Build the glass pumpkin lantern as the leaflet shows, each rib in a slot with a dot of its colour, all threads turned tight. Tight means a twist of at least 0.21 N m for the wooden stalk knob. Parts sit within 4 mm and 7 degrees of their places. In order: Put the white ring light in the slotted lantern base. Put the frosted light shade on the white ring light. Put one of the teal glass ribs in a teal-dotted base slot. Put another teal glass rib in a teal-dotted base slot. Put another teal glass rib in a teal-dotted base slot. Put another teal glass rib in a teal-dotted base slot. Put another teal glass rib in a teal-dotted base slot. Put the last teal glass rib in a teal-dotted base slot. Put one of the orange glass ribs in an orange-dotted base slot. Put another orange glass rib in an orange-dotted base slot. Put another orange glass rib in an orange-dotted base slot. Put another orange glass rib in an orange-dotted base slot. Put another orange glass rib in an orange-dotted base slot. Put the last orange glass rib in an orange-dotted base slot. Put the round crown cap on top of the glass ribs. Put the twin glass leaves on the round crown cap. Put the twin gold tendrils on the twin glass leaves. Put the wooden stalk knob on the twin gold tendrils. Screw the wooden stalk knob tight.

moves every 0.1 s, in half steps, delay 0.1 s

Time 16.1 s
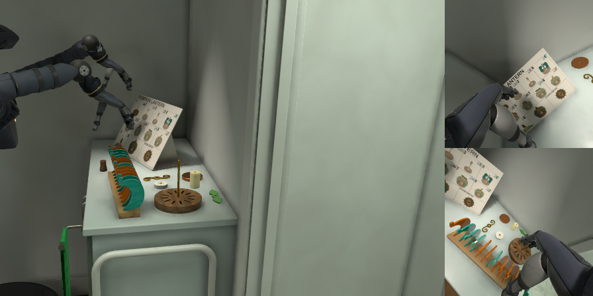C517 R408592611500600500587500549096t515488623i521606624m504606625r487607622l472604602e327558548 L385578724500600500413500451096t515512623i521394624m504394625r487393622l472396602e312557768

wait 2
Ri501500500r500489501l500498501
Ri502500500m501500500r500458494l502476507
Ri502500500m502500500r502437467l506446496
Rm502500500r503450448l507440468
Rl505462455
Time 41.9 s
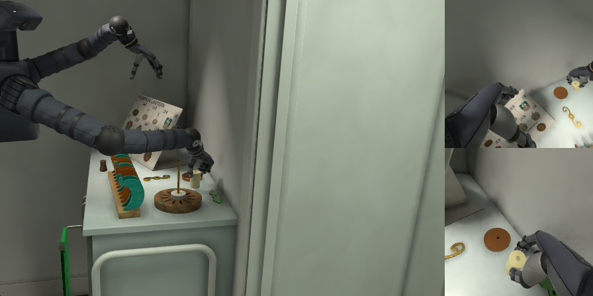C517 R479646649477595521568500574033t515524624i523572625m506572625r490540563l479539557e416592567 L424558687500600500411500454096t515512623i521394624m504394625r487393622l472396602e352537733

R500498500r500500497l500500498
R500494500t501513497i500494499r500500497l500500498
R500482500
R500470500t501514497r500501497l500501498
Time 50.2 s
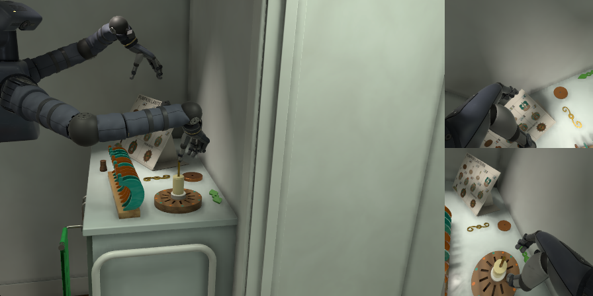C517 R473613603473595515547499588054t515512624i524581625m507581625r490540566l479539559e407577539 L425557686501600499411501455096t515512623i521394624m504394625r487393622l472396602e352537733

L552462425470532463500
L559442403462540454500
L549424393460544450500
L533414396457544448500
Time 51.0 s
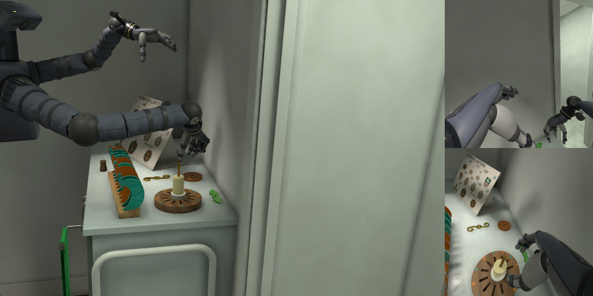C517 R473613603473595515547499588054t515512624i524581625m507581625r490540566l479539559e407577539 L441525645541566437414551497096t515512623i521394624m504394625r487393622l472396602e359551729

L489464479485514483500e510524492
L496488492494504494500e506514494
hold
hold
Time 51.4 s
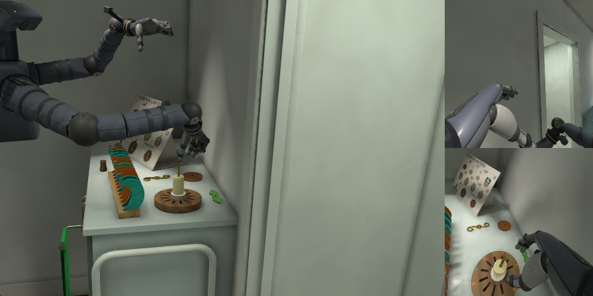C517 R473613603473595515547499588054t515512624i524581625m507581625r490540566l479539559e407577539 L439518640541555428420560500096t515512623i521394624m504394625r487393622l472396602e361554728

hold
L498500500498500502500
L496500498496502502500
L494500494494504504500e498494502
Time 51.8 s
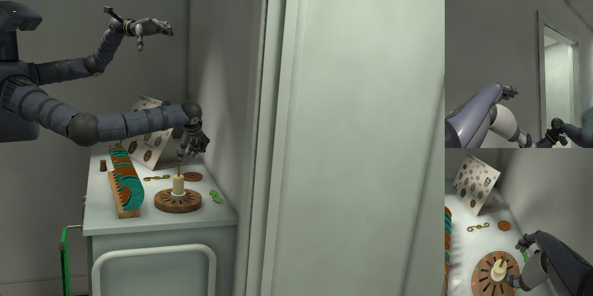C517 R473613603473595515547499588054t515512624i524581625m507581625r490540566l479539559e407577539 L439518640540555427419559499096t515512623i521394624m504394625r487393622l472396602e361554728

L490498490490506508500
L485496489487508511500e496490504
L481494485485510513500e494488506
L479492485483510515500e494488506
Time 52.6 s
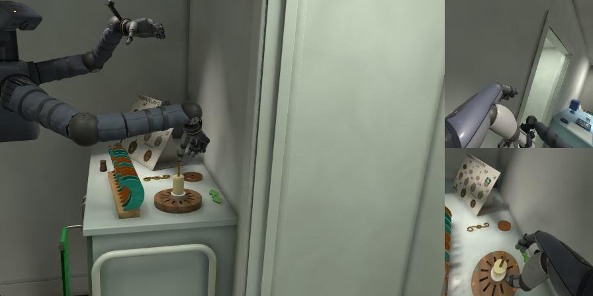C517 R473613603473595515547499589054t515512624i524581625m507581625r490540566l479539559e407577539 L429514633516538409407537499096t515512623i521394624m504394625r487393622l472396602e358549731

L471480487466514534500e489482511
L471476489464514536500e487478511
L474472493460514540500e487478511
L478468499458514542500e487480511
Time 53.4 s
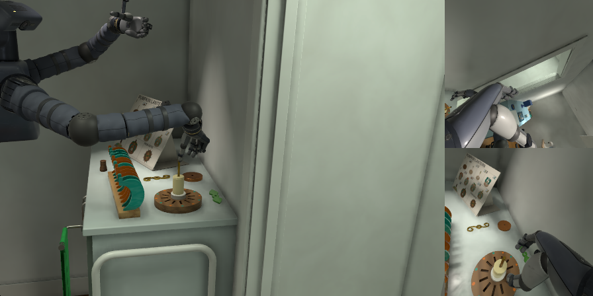C517 R473613603473595515547499589054t515512624i524581625m507581625r490540566l479539559e407577539 L420498632493473404404475515096t515512623i521394624m504394625r487393622l472396602e351539736

L510460534447506559500e479478513
L518462541443504561500e479478513
L524466549441502561500e477476513
L531472557439500563500e473474513
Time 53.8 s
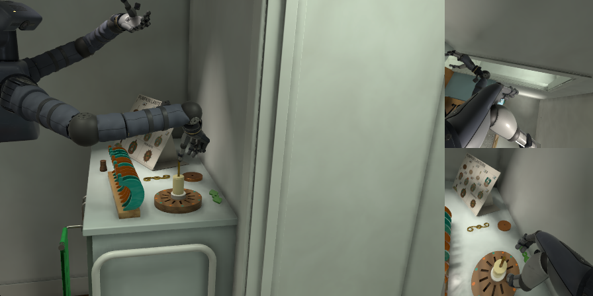C517 R473613603473595515547499588054t515512624i524581625m507581625r490540566l479539559e407577539 L424488642512435425424445536096t515512623i521394624m504394625r487393622l472396602e346534739

L535480564437498563500e473474511
L540486572435496563500
L542496578433494563500
L542506584431490561500
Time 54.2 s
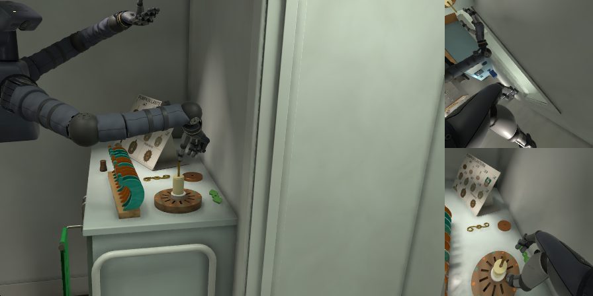C517 R473613603473595515547499588054t515512624i524581625m507581625r490540566l479539559e407577539 L435485659550421463453440564096t515512623i521394624m504394625r487393622l472396602e340529742

L538518586429488562500
L534526588429488560500e471478511
L528536589429486558500e471482511
L522546589429482556500e468480510
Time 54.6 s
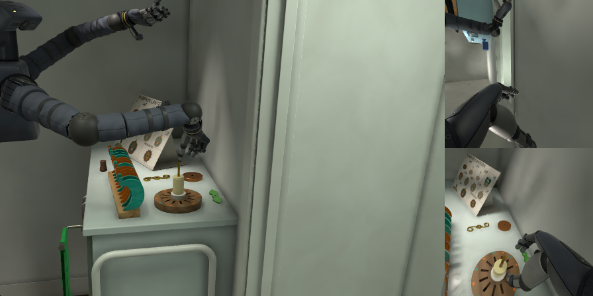C517 R473613603473595515547499588054t515512624i524581625m507581625r490540566l479539559e407577539 L444492681583445508468465588096t515512623i521394624m504394625r487393622l472396602e334524744

L514552585429480554500e468480508
L506556580428478552500
L496562574430478549500
L487564567432478547500e468482506
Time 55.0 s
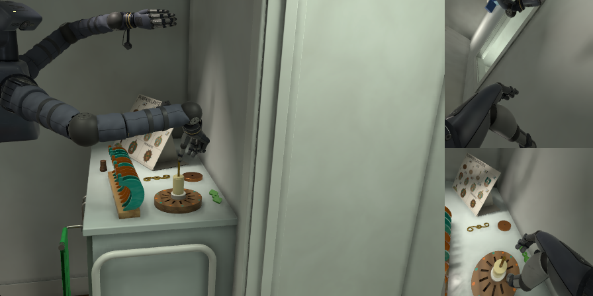C517 R473613603473595515547499588054t515512624i524581625m507581625r490540566l479539559e407577539 L446506700592495540460501592096t515512623i521394624m504394625r487393622l472396602e327521746

L481564561434476545500e468480504
L475560553436474541500e472484503
L470560544438474539500e474488505
L466560538442472539500e476488503
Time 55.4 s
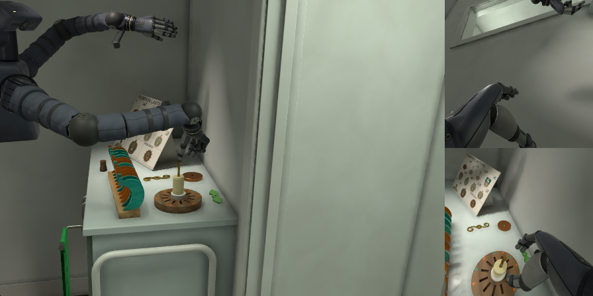C517 R473613603473595515547499588054t515512624i524581625m507581625r490540566l479539559e407577539 L440522712576545546439528574096t515512623i521394624m504394625r487393622l472396602e320518748

L462562538444470539500e476490503
L458566540446466539500e476492503
L454570540448462541500e478492503
L450568538450460538500e480492503
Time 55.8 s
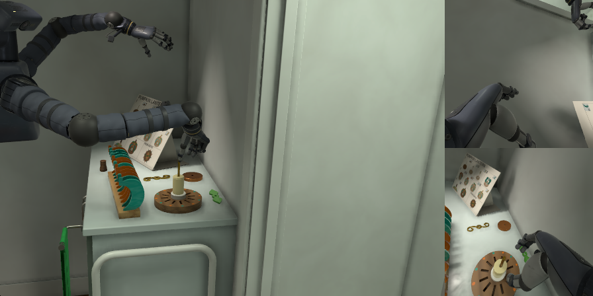C517 R473613603473595515547499588054t515512624i524581625m507581625r490540566l479539559e407577539 L430539721546582534415531542096t515512623i521394624m504394625r487393622l472396602e315516749

L448562535456460536500e480494505
L449554527462464534500e484496503
L455544520467466530500e486496503
L461534516473470525500e488498501
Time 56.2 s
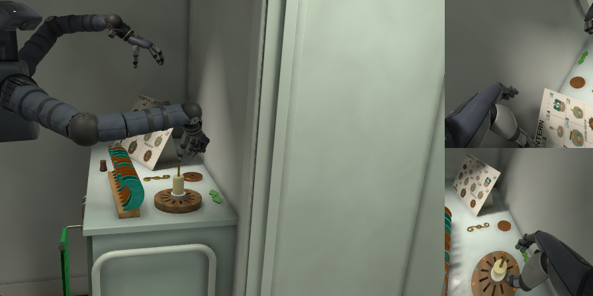C517 R473613603473595515547499588054t515512624i524581625m507581625r490540566l479539559e407577539 L417552726516598515401515508096t515512623i521394624m504394625r487393622l472396602e311515750

L466528510477476521500e490498500
L472522507481480517500e492498500
L478514505487486513500
L486508503492492508500
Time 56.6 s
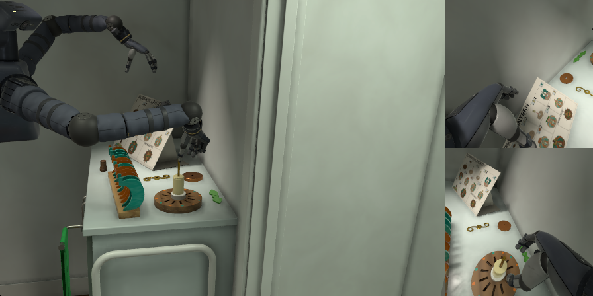C517 R473613603473595515547499588054t515512624i524581625m507581625r490540566l479539559e407577539 L410557728502600501400502491096t515512623i521394624m504394625r487393622l472396602e309515750

L494504502496496504500
hold
L500500500
hold
hold
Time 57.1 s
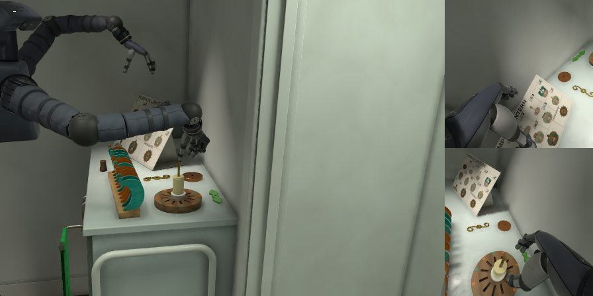C517 R473613603473595515547499588054t515512624i524581625m507581625r490540566l479539559e407577539 L410557728500600500401500489096t515512623i521394624m504394625r487393622l472396602e309515750

R496476502t500508500i500492500m500492500 L493498518502504498500
R488454509498496498500t500512500i500488500m500488500 L484498539502510498500
R465444530498488492500t500512500i499488500m500488500e498478492 L475500559500514500500
R440448551497482488500t500511500i499488500m500487500e491478484 L472500573500518500500
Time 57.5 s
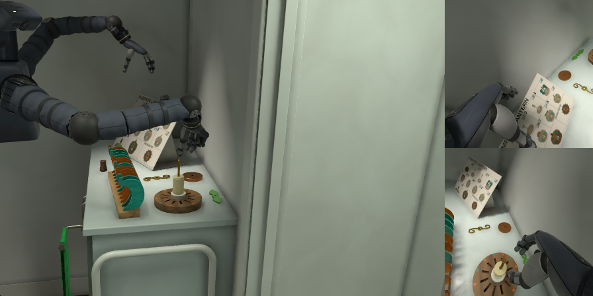C517 R470605606474596513543499590033t515522625i524570625m507570626r490540566l479539559e407574538 L407557735500600501400500496096t515512623i521394624m504394625r487393622l472396602e305519754

R419470566497474486500t500510500i500490500m500494500 L475500563500516500500
R406496577499468484500t500504500i500495500m500494500 L482500543500510500500
R402512579499468482500t500504500i500497500m500497500 L493500518
R404518577501468482500t500504499i500497500m500497499 L500498504500502500500
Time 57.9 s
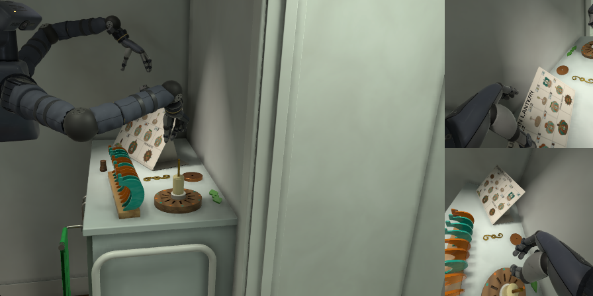C517 R450603622485599507522497598016t516530625i524562625m507562626r490540566l479539559e405574536 L403557746501600500400501504096t515512623i521394624m504394625r487393622l472396602e301524758

R402520577503468482500t501517494i499491497m499492496r500501498l500501498
R400520579503468484500t500506498i500497499m500497499r500501500l501500500
R400520581503468484500t499497501i500502500m500501501r500500501e517508523
R402520579505468482500i501505502l500500501
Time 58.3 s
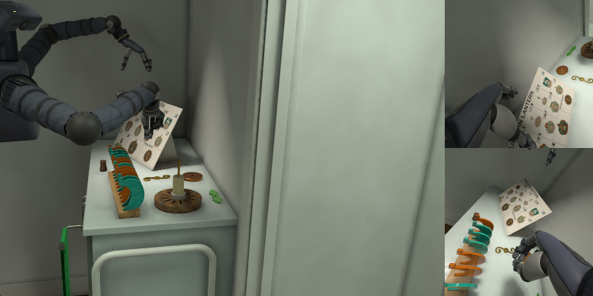C517 R429607639497600506496494600004t516539622i523557624m506558624r490541566l479539559e407576539 L403557745501600500400501505096t515512623i521394624m504394625r487393622l472396602e301524759

R402522577507468482500
R403526573507470486500
R417532564507474488500
R436538551508480490500
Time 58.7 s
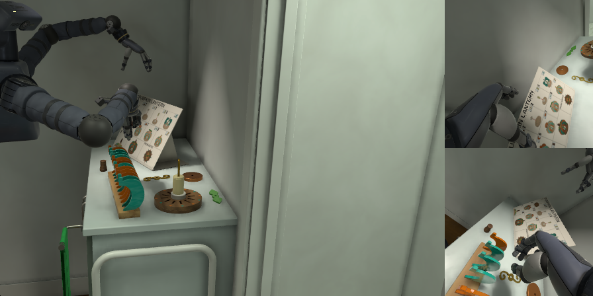C517 R409613655508599512473491596011t515534624i524560626m506560625r490540566l478539559e413582549 L403557745501600500400501504096t515512623i521394624m504394625r487393622l472396602e301524758

R463542528506488494500
R486538509
R498524498
R500508498
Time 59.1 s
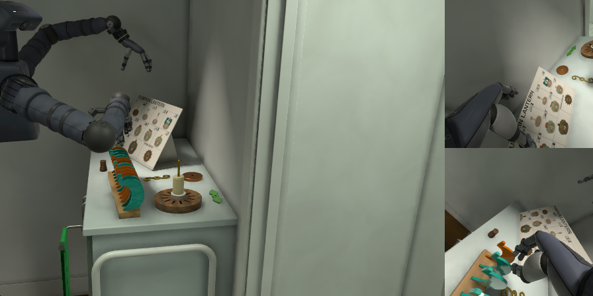C517 R404621659510598515468489594011t515534624i524560626m506560625r490540566l478539559e413586552 L403557745501600500400501505096t515512623i521394624m504394625r487393622l472396602e301524758

hold
hold
hold
hold
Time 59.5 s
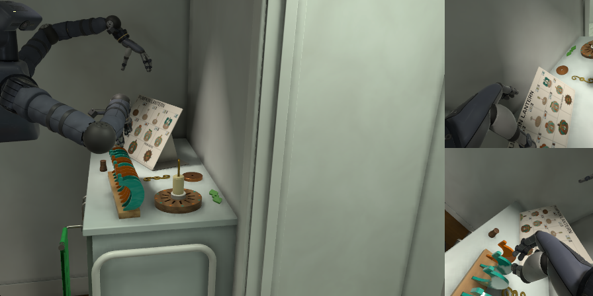C517 R404621659510598515468489594011t515534624i524560626m506560625r490540566l478539559e413586552 L403557746501600500400501505096t515512623i521394624m504394625r487393622l472396602e301524758

R500510498
R500520498
R500524498
R500524498
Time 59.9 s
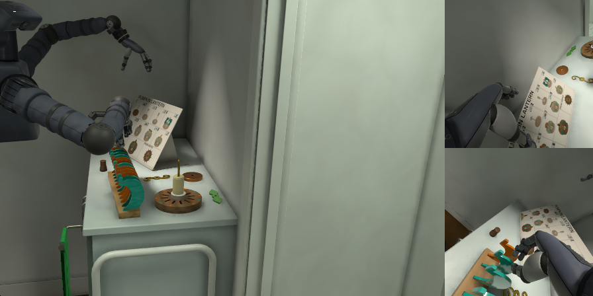C517 R404624659510598515468489594011t515534624i524560626m506560625r490540566l478539559e412587551 L403557745501600500400501504096t515512623i521394624m504394625r487393622l472396602e301524758

R502522494500498500500
R504518490
R502510492
hold
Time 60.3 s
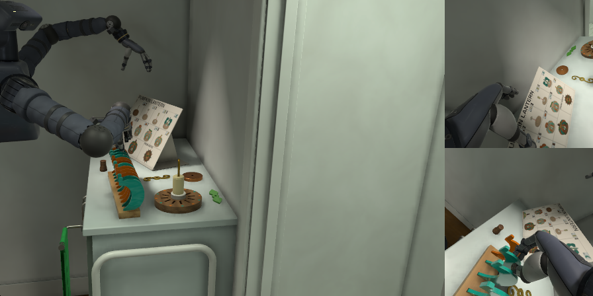C517 R404628658510598515467489594011t515534624i524560626m506560625r490540566l478539559e411589550 L403557745501600500400501504096t515512623i521394624m504394625r487393622l472396602e301524758

R500500500
hold
Rt500504500i500495500m500496500
Ri500494500m500495500
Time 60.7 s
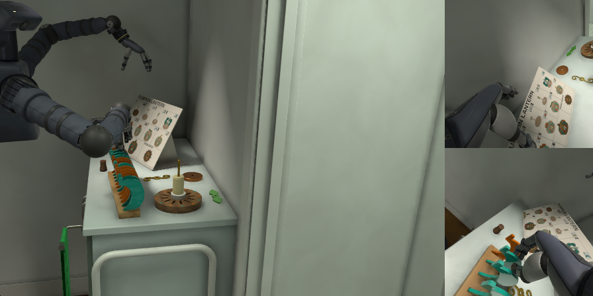C517 R404628658510598515467489594010t515534624i524559626m506559625r490540566l478539559e411589550 L403557746501600500400501504096t515512623i521394624m504394625r487393622l472396602e301524758

Rt500504500i500494499m500495500
Rt500504500i499494499m500495500
Rt501500500i499498500m500499500
Rt501505498i499497499m500499499r500500499
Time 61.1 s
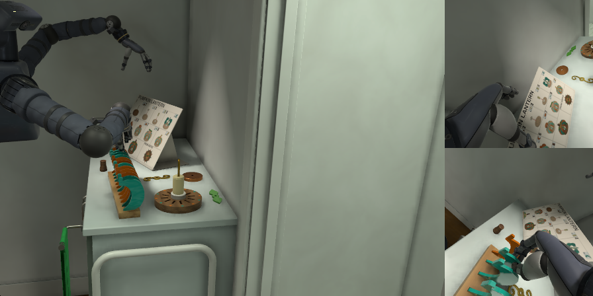C517 R404628658510598515467489594003t515536625i524554626m506554626r490540566l478539559e411589550 L403557745501600500400501504096t515512623i521394624m504394625r487393622l472396602e301524758

Rt501510496i499496498m500497497r500500497l501500497
Rt501512496i499495498m500496498
Rm499495498r500500497
Rr500500497l501500498
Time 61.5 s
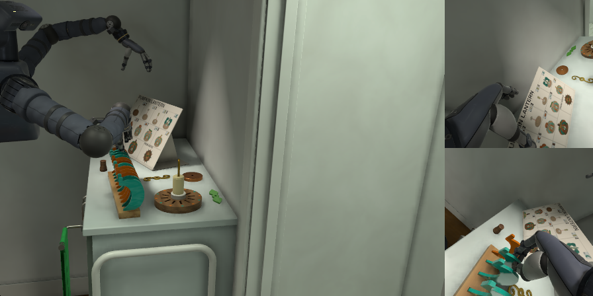C517 R404628658510598515467489594002t515538624i524554626m507555625r490540563l479539557e411589550 L403557745501600500400501504096t515512623i521394624m504394625r487393622l472396602e301524758

Ri499494498r500500497l501501498
Rr500500497l500500498
Rr500500497l500500498
hold
Rr500501497l500501498
hold
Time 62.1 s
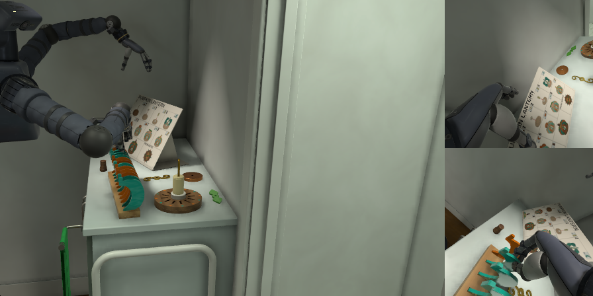C517 R404628658510598515467489594002t515537624i524554626m506554625r490540558l479540553e411589550 L403557745501600500400501504096t515512623i521394624m504394625r487393622l472396602e301524758

R500498500
R500488500r499501499l500501499
R500476500
R500468498
R500458498r500502499l500501499e508474502
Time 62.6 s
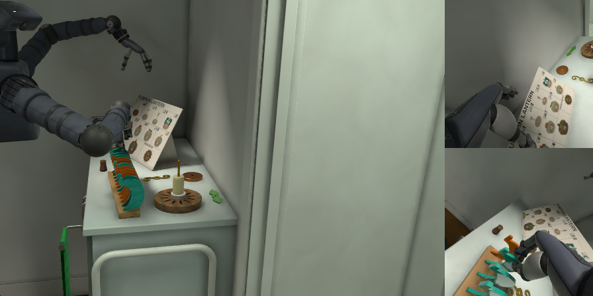C517 R404625658510598515467489594002t515537624i524554626m506555625r490541557l478541551e411587550 L403557745501600500400501504096t515512623i521394624m504394625r487393622l472396602e301524758

R500434500 Le498492496
R500408500
R500388500
R506380500
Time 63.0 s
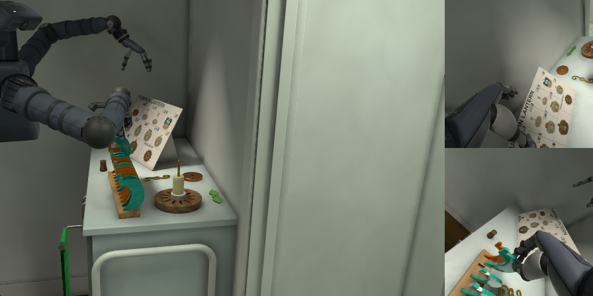C517 R404608657510598515467489594002t515537624i524554626m506555625r490543556l478542551e414578552 L403557745501600500400501505096t515512623i521394624m504394625r487393622l472396602e301523758

R524390501
R546408500498500500500
R578444498
R604478499498498500500
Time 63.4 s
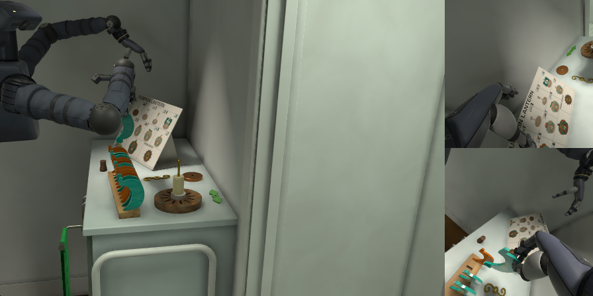C517 R412586657510598514467490594002t515538624i524554626m506555625r490543556l478542551e417571556 L403557746501600500400501504096t515512623i521394624m504394625r487393622l472396602e301523758

R616508494498498500500
R620526490498496498500
R617536478498494498500e505506514
R612538464498488498500
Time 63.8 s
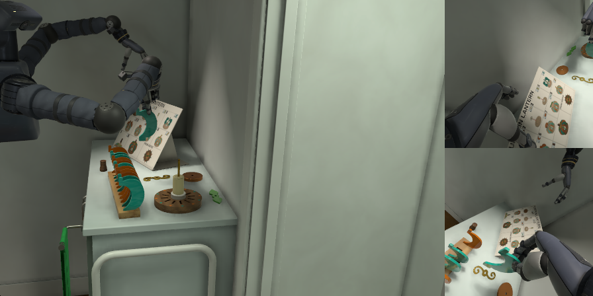C517 R438588656509599513464491593002t515538624i524554626m506555625r490543556l478542551e419573561 L403557745501600500400501504096t515512623i521394624m504394625r487393622l472396602e301523758

R606536447498482498500
R595536431498478498500
R586536418498474496500
R580538410498470496500
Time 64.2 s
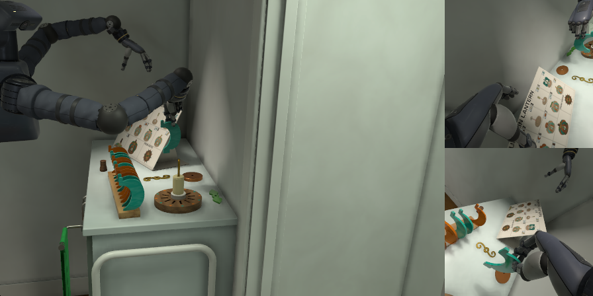C517 R460597643508599513451492587002t515538624i524554626m506555625r490543556l478542551e420575564 L403557745501600500400501504096t515512623i521394624m504394625r487393622l472396602e301523758

R572544408498470498500
R564554415498472498500
R549568436496478498500
R532576458496486498500
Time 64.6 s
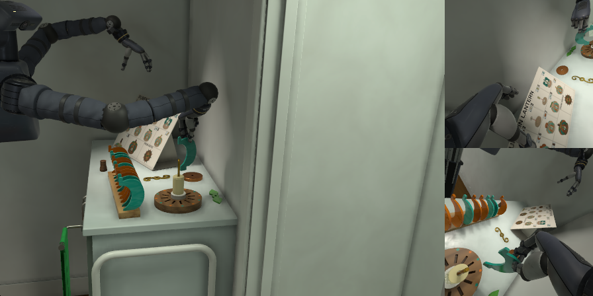C517 R476608624506599515433493574002t515538624i524554626m506555625r490543556l478542551e422574573 L403557745501600500400501504096t515512623i521394624m504394625r487393622l472396602e301523758

R515566479498492498500
R504546494
R500522500498500498500
hold
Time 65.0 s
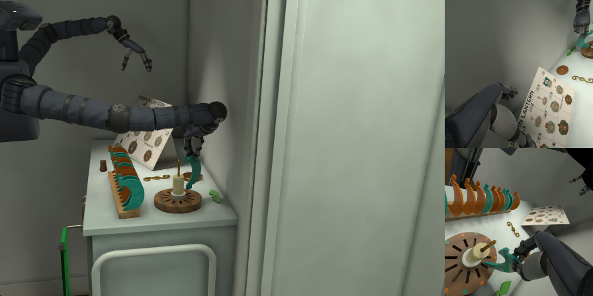C517 R479621620505599514430493571002t515538624i524554626m506555625r490543556l478542551e422577576 L403557745501600500400501504096t515512623i521394624m504394625r487393622l472396602e301523758

hold
hold
R496504502
R494508504e495502488
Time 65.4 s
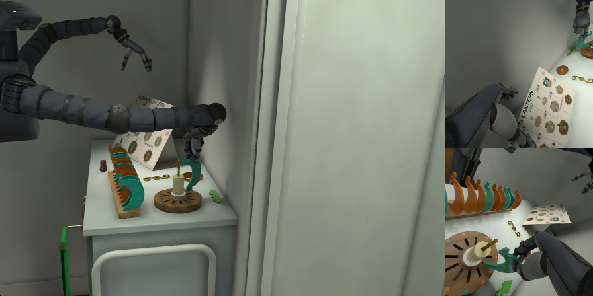C517 R479621620506599514430494571002t515538624i524554626m506555625r490543556l478542551e422578576 L403557745501600500400501504096t515512623i521394624m504394625r487393622l472396602e301523758

R494508504
R498506502
R498512500
R500516500
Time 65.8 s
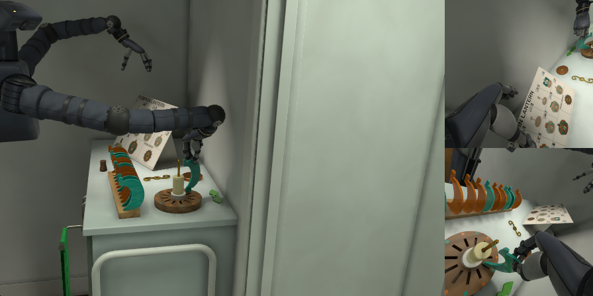C517 R478623620506599514430494571002t515538624i524554626m506555625r490543556l478542551e422579575 L403557745501600500400501505096t515512623i521394624m504394625r487393622l472396602e301523758

R504518498502500502500
R506520494504502504500
R504520494502502504500
hold
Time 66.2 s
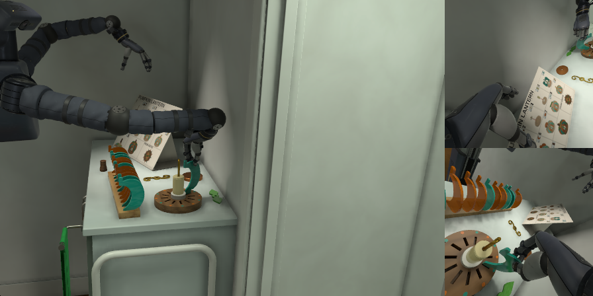C517 R478625620505599516430492571001t514538624i524553625m506555625r490543556l478542551e422579577 L402557746501600500400501504096t515512623i521394624m504394625r487393622l472396602e301523758

hold
hold
R498498498
R500488498
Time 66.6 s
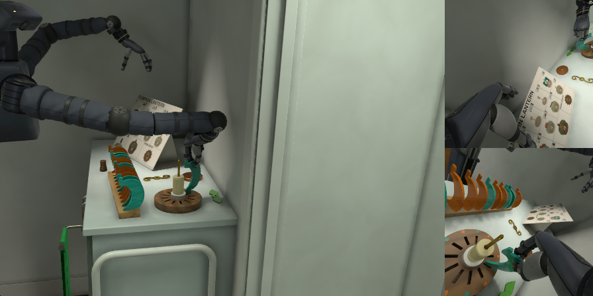C517 R478626620504599516430491571001t514538624i524553625m506555625r490543556l478542551e422579577 L403557745501600500400501504096t515512623i521394624m504394625r487393622l472396602e301523758

R502482500
R500480500
hold
R498494500
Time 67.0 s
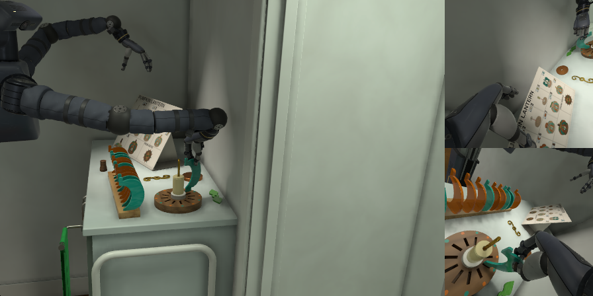C517 R479623620504599516430491571001t514538624i524554626m506555625r490543556l478542551e422578576 L403557745501600500400501505096t515512623i521394624m504394625r487393622l472396602e301523758

hold
hold
R500506498504502496500
R498510498506504494500
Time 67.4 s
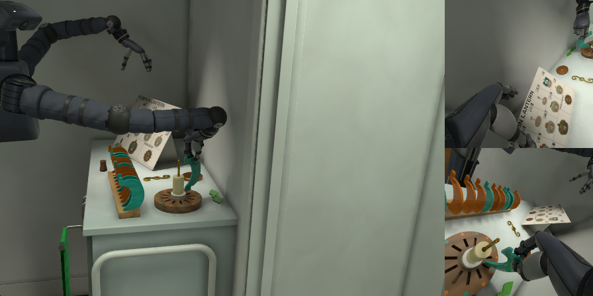C517 R478623620504599516431491571001t514538624i524554626m506555625r490543556l478542551e422579575 L403557745501600500400501504096t515512623i521394624m504394625r487393622l472396602e301523758

R496508496504502496500
R498506498
R500510500i498494498m500494497
R500516502
